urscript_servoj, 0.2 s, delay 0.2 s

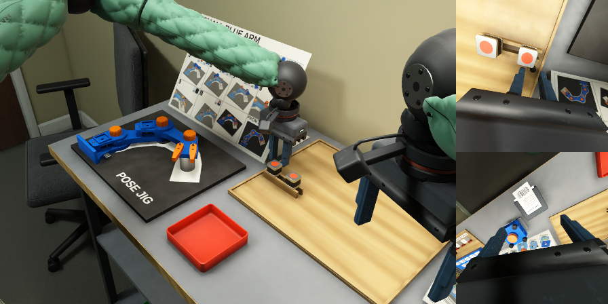R joints 112 71 -86 132 -69 103 -99, 526 -331 299, 0 0 -100, 32 95 0, 110. L joints 107 28 -120 94 105 -68 58, 830 89 49, 0 0 -100, 0 100 0, 28. Torso joints 608. Base. Camera 160 -435 663, 56 59 -58, 73 -68 1
servoj([1.9471, 1.2440, -1.5068, 2.2954, -1.2036, 1.7988, -1.7233]) # right
rq_move(0) # right
servoj([1.8758, 0.4968, -2.0891, 1.6355, 1.8265, -1.1910, 1.0191]) # left
rq_move(190) # left
set_torso([0.608])
set_base([0.000, 0.000, 0.0000])

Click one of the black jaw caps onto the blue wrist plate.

servoj([1.9457, 1.2446, -1.5077, 2.2963, -1.2055, 1.7974, -1.7235]) # right
servoj([1.8728, 0.4958, -2.1017, 1.6363, 1.8241, -1.1768, 1.0183]) # left
set_torso([0.609])
set_base([0.000, 0.000, 0.0001])
